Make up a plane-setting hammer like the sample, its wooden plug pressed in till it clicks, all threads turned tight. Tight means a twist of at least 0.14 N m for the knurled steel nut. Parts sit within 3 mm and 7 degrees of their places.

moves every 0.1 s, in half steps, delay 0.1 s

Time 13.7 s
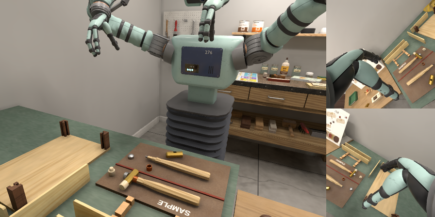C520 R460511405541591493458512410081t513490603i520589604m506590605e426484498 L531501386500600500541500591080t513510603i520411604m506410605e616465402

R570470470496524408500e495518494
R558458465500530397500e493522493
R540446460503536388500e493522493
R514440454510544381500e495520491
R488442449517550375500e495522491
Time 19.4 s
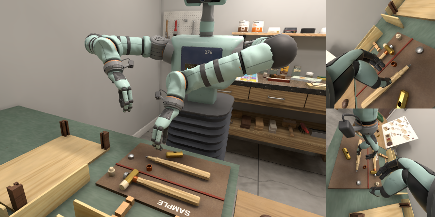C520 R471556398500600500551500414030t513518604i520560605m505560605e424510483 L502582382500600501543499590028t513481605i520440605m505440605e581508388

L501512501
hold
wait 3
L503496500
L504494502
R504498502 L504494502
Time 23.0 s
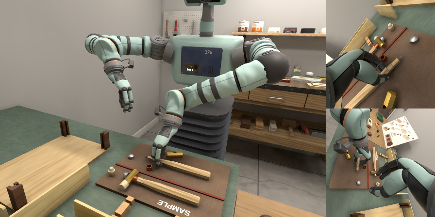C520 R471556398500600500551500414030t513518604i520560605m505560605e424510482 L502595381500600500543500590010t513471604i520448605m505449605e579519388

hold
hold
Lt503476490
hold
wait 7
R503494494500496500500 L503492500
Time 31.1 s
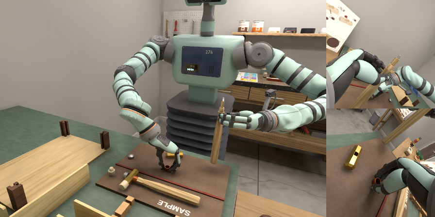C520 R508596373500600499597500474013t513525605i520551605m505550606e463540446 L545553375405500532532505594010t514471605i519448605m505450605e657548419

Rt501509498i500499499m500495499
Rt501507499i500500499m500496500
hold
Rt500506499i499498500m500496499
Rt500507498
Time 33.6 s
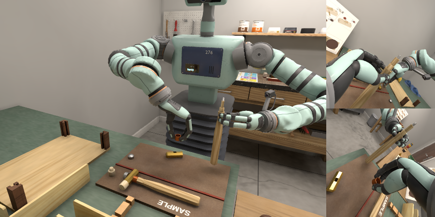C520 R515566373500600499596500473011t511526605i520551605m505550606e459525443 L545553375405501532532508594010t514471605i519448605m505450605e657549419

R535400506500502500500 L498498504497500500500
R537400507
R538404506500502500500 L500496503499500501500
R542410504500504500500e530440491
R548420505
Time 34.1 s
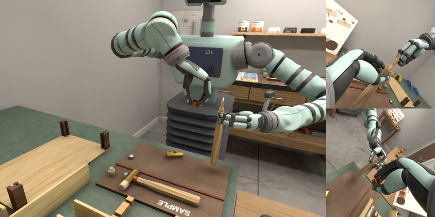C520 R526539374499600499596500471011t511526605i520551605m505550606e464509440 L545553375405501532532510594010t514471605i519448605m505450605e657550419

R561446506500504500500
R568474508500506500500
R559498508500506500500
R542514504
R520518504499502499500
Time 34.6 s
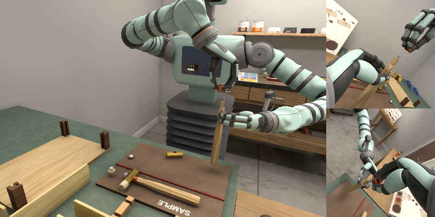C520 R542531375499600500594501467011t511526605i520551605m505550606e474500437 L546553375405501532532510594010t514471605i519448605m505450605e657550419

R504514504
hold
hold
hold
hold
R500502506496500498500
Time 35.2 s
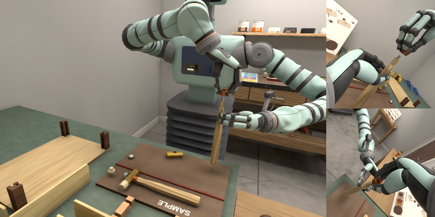C520 R543534375499600500594500466011t511526605i520551605m505550606e475502436 L545553375405501532532510594010t514471605i519448605m505450605e657550419

R500508506492500497500
R500516506492500497500
R498524504494500500500
R498526504497500500500
R500526506
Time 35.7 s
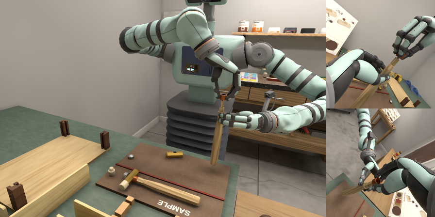C520 R544538376501600494594497467011t511526605i520551605m505550606e472505437 L545553375405501532532510594010t514471605i519448605m505450605e657550419

R500522503
R500516503
R498514504
R498514504
R498510504
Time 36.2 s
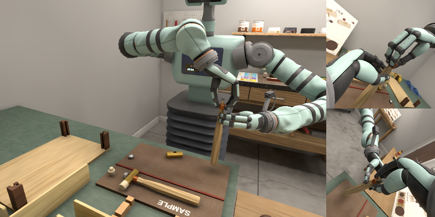C520 R544545376501600494594497467011t511526605i520551605m505550606e471509437 L545553375405501532532510594010t514471605i519448605m505450605e657550419

R498506504
Re501496499
hold
hold
hold
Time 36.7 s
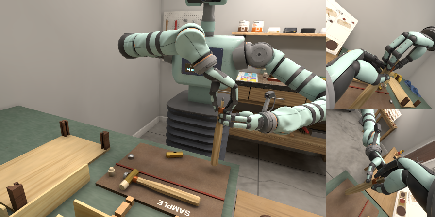C520 R544547376501600494594497467011t511526605i520551605m505550606e471509437 L545553375405501532532510594010t514471605i519448605m505450605e657550419

Rt502505499i500498499m500497499
Rt501502500i500499500m500499500
Rt500499500i500501500m500501500
Rt499499500i500502500
Rt499498500i500502500m500502500
Rt500498500i500503500m500503500
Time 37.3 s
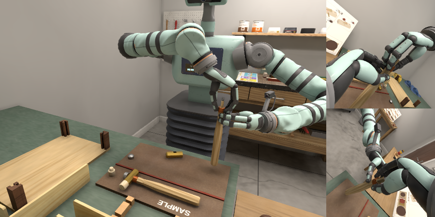C520 R544547376501600494594497467014t511525605i521552605m505551606e471509437 L545553375405501532532510594010t514471605i519448605m505450605e657550419

R500498503t500495499i500506500m500508499
Rt501492499i500509500m500510499
Ri500507500
Rt501496500m500504500
hold
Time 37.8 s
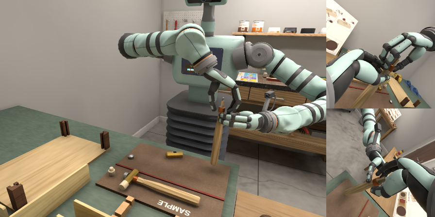C520 R544547376501600494594497467030t511518604i521560605m505561605e471510437 L545553375405501532532510594010t514471605i519448605m505450605e657550419

Ri499500500
R498494504t501500500
R498484504
R498472504
R497452503
R493434504500504500500
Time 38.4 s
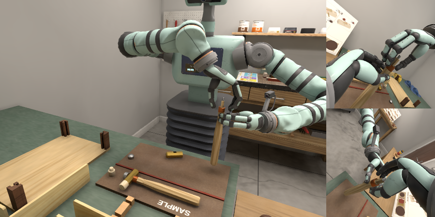C520 R544544376501600494594497467032t513517604i520561605m505562605e471508437 L545553375405501532532510594010t514471605i519448605m505450605e657550419

R483434511502510496500
R470446517504518493500
R452460522506526492500
R442472526509530489500
R441476528510532488500
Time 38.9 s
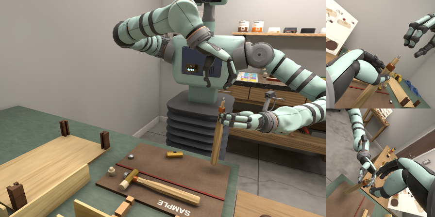C520 R537529378504600496589494454032t513517604i520561605m505562605e464499441 L545553375405501532532510594010t514471605i519448605m505450605e657550419

R441476528509534489500
R442478526509534489500
R444482525509532489500e452482542
R448504524509532489500e456492541
R457528521509532489500e459504538
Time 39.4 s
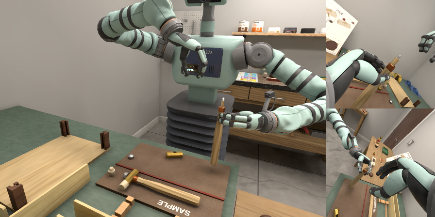C520 R522524385515599501569490428032t513517604i520561605m505562605e448495452 L545553375405501532532510594010t514471605i519448605m505450605e657550419

R465558516507530490500e468518527
R473588515507528490500e469534523
R476596512507528490500
R477598513507528490500
R478602515506528489500
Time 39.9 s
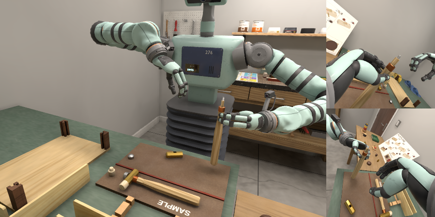C520 R513542388526597502543491410032t513517604i520561605m505562605e438500460 L545553375405501532532510594010t514471605i519448605m505450605e657550419

R477602513506528489500
R478600512507528490500
R481598512506528492500
R493594510504522493500
R503586509504516496500
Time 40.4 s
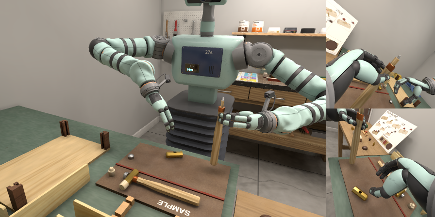C520 R507571391536593501517494402032t513517604i520561605m505562605e434517464 L545553375405501532532510594010t514471605i519448605m505450605e657550419

R508562506
R511536503
R507514502
R501502501
hold
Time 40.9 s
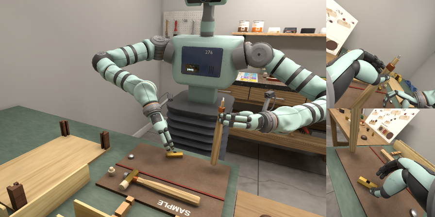C520 R509586392538593500510496401032t513517604i520561605m505562605e436529464 L545553375405501532532510594010t514471605i519448605m505450605e657550419

hold
R504510502499502499500
R508524500
R511528500
R513528502499500501500
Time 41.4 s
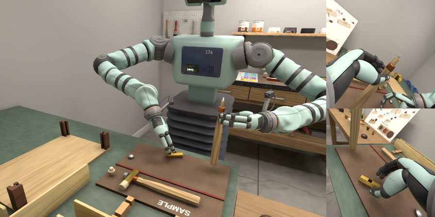C520 R510590391538592499509496401032t513517604i520561605m505562605e437532464 L545553375405501532532510594010t514471605i519448605m505450605e657550419

R510524502
R507514502
R503506503
hold
hold
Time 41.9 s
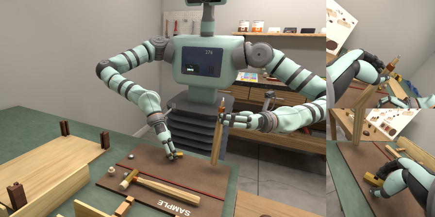C520 R512595391538593499509495401032t513517604i520561605m505562605e439538463 L545553375405501532532510594010t514471605i519448605m505450605e657550419

Rt500502500i500498500m500497500
Rt500504500i500496500m500495500
Rt500504500m500495500
Rt500504500i500496500m500495500
Rt500504500i500496500m500495500
Ri500496500m500495500
Rt500503500i500496500m500495500
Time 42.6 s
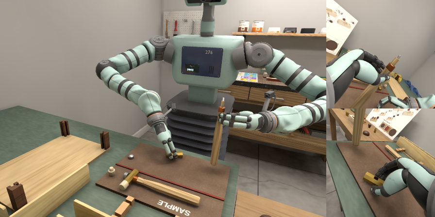C520 R512595391538593499509495401022t513521604i520556605m505556605e439538463 L545553375405501532532510594010t514471605i519448605m505450605e657550419

Rt500504500i500496500m500500499
Rt500499500i500496500
Rt501510498i500496499m500494498
Rt502519494i499492497m499489497
Rt501514496i499495498m500492498
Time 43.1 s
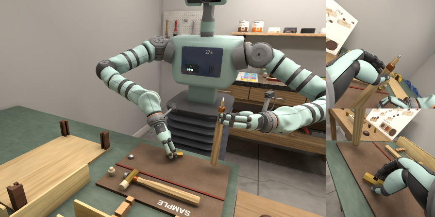C520 R512595391538593499509495401016t513524604i520552605m505553605e439538463 L545553375405501532532510594010t514471605i519448605m505450605e657550419

Rt501516495i499494498m499492497
Rt501519493i499492497m500491496
Rt502520493i499491497m499490496
hold
Ri498491497
Rm500490495
hold
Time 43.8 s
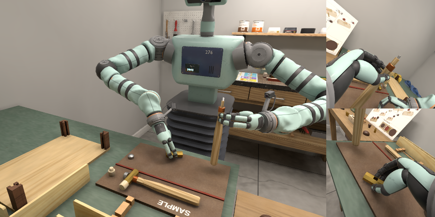C520 R512595391538593499509495401015t513525604i520552605m505552605e439538463 L545553375405501532532510594010t514471605i519448605m505450605e657550419

hold
hold
hold
Rm499490496
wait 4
R499484501
R499472501
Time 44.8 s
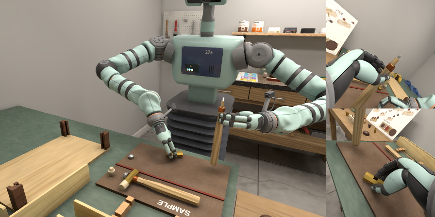C520 R512595391538593499509495401015t513525604i519552605m505552605e439538463 L545553375405501532532510594010t514471605i519448605m505450605e657550419

R494458500497500506500
R487450495497498514500
R481456491496498523500
R475468488496498528500
R469476485495496532500
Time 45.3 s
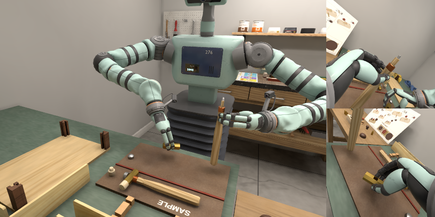C520 R508585389526597497511494401015t513525604i519552605m505552605e438529461 L545553375405501532532510594010t514471605i519448605m505450605e657550419

R468478483493496534500
R469480485494498535500e513464479
R469480485494498535500e513464479
R469480485494496535500
R469480485494496535500
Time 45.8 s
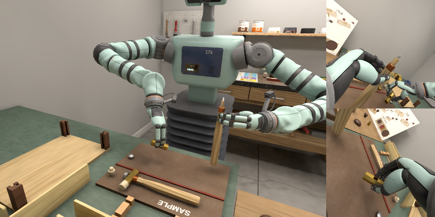C520 R499581384493599491516492402015t513525604i519552605m505552605e441520456 L545553375405501532532510594010t514471605i519448605m505450605e657550419

R469480485493498534500
R469482485493498534500
R469482485494496535500
R469482485494496535500
R469486485494498535500
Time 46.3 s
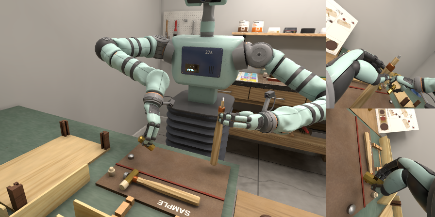C520 R489576378462591485522493403015t514525604i519552605m505552605e444514452 L545553375405501532532510594010t514471605i519448605m505450605e657550419

R469492485494498535500
R468498486493496534500
R468502486493496534500
R469506485495498532500e519504485
R468508486496498534500
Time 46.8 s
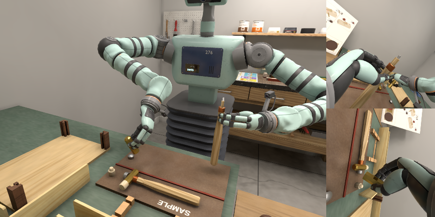C520 R480575373435573478527495404015t514525604i519552605m505552605e448514449 L545553375405501532532510594010t514471605i519448605m505450605e657550419

R468506486494496535500
R467506485493496534500
R469508485493496534500
R469510488495498532500
R476516492495498524500
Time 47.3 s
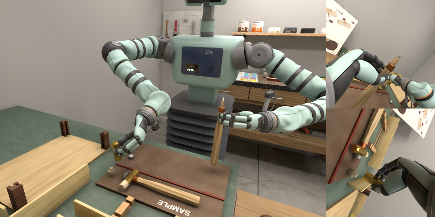C520 R470578368416547473531500405015t514525604i519552605m505552605e453517446 L545553375405501532532510594010t514471605i519448605m505450605e657550419

R485518495495498515500
R493514498498498507500
R497510503500500503500
R498504504
hold
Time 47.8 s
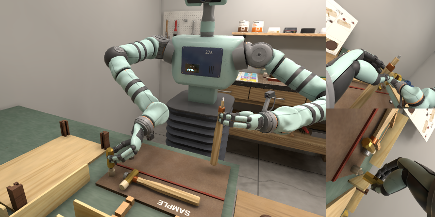C520 R467582366412537471531501405015t514525604i519552605m505552605e455522445 L545553375405501532532510594010t514471605i519448605m505450605e657550419

hold
R501502504503500503500e509498495
R501508504504498504500e512500492
R501510501501498504500
R500510503
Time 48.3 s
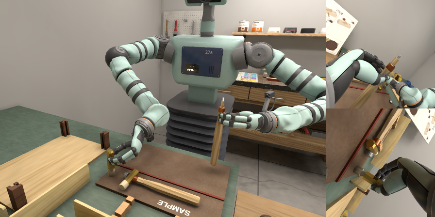C520 R467584366411536471532503405015t514525604i519552605m505552605e456522444 L545553375405501532532510594010t514471605i519448605m505450605e657550419

R498510504
R498508504499500499500
R501508504
R501510504497500497500
R498512504496500498500
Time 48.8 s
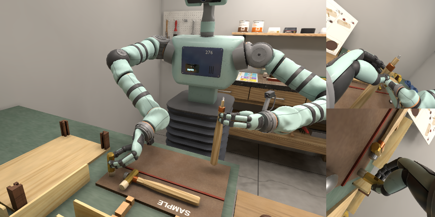C520 R468586366411535471532502405014t512525604i519552605m505552605e457524444 L545553375405501532532510594010t514471605i519448605m505450605e657550419

R497516506
R498516504499500499500
R497514503499500496500
R496512504500500497500
hold
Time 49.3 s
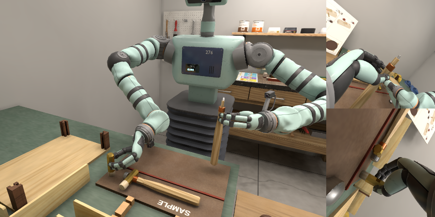C520 R468588366411535470532499405014t508525604i519552605m505552605e458527444 L545553375405501532532510594010t514471605i519448605m505450605e657550419

hold
R497502503504500499500
R497494503506500500500
R497482503506500500500
R498470504506500500500
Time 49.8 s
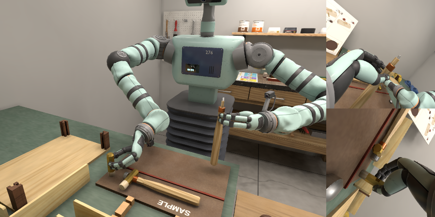C520 R467587366411535470532501405015t510525604i519552605m505552605e457526444 L545553375405501532532510594010t514471605i519448605m505450605e657550419

R500464503e497472497
R501466504
R501476504
hold
hold
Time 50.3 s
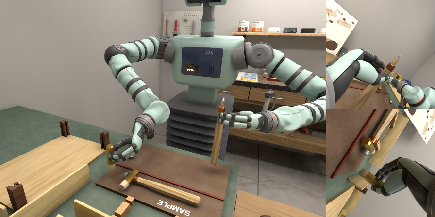C520 R467580366411536471532503405015t512524604i519553605m505551605e456520444 L545553375405501532532510594010t514471605i519448605m505450605e657550419

hold
hold
hold
Le499482487
hold
L499496501499500499500e501472483
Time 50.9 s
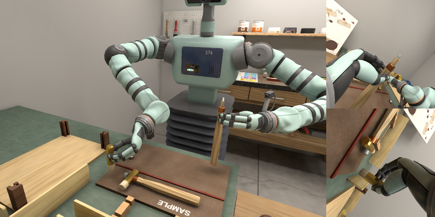C520 R467580366411536471532503405015t512524604i519553605m505551605e456520444 L545553375405500533532510594010t514471605i519448605m505450605e657549419

Le499464479
Le499462479
Le498460477
Le495454474
L498496504e493448471
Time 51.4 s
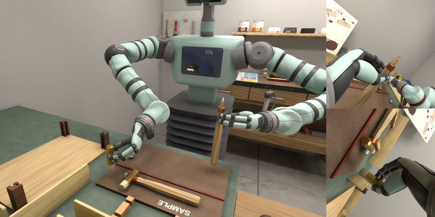C520 R467581366411536471532503405015t512524604i519553605m505551605e456520444 L545553375405501533532510594010t514471605i519448605m505450605e657540414

Le488446470
Le483448470
R500486503 L498496504
R500474503 L496496507499496499500e495494494
R504454507500502494500 L490496510499490499500
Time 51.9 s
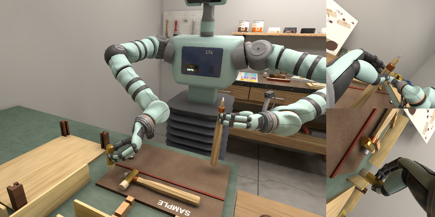C520 R467580366411536471532503405015t512524604i519553605m505551605e456520445 L545553375405501532532510594010t514471605i519448605m505450605e655527408

R510438510498506486500 L485494511496484498500
R515434513497508479500 L478496515496480498500
R521436516494510473500e488462508 L474496516494474497500
R523438516494512470500 L471496516492472497500
R525440518494512467500 L470496517493470496500
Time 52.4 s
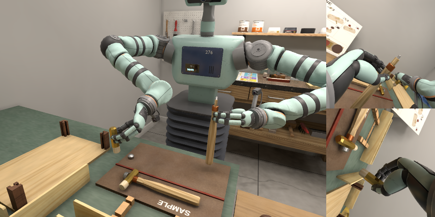C520 R471565369416549475527496404015t512524604i519553605m505551605e452511447 L540553377401503516516513598010t514471605i519448605m505450605e654533408

R525440518496514466500 L470498517493470496500
R525440518496514466500 L470498517493470496500
R523440519494512467500 L471496519493470496500
R523438519494512467500e494464511 L470496517493470496500
R523440519494512467500 L468496519494470497500
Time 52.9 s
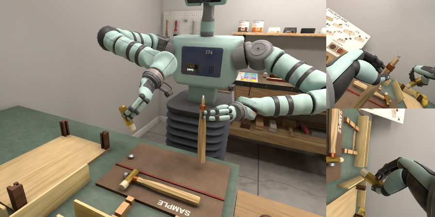C520 R479550373433572481513485402015t512524604i519553605m505551605e448503450 L532553380401507487489519598010t514471605i519448605m505450605e644543403

R522440518494512467500 L468496519494470497500
R523440516494512467500 L470498517493468496500
R523442519494512467500 L468498516493468496500
R523448519494512467500 L468496516493470498500
R522454518494512467500 L470496517493470498500
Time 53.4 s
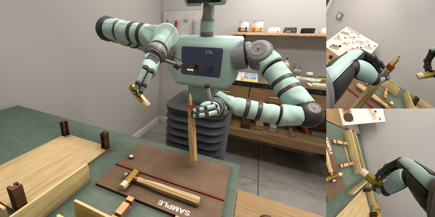C520 R486535378457589483496479402015t512524604i519553605m505551605e446494454 L524553383409509459462525589010t514471605i519448605m505450605e625562405

R518470516496512466500 L470498517493470496500
R516482515497512467500 L468498516493470496500
R515490513495512469500 L468496516494470497500
R515494513494512467500 L471498516494472497500
R514498515494512467500 L475496515493476498500
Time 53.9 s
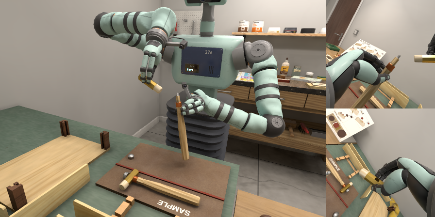C520 R492529381485597482478479405015t512524604i519553605m505551605e444492457 L516553386425509434439531573010t514471605i519448605m505450605e603577417

R515498513494512467500 L481496512496480498500e448508524
R516496515494512467500 L487498507497486500500e464498509
R516498515494512467500 L493498504497492500500e479500506
R517498512494510467500 Le490500504
R515498513495510469500 L500496503
